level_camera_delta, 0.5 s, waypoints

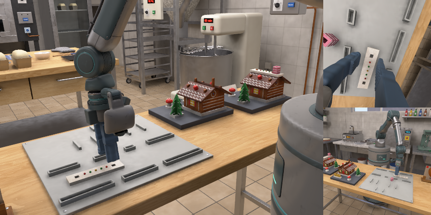R -140 363 675, 9 99 -9, 53 -13 -84, 43. Base. Camera 1236, -1 33 95, 100 3 0

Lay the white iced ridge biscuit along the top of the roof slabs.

R490508488499500502500 B500500500
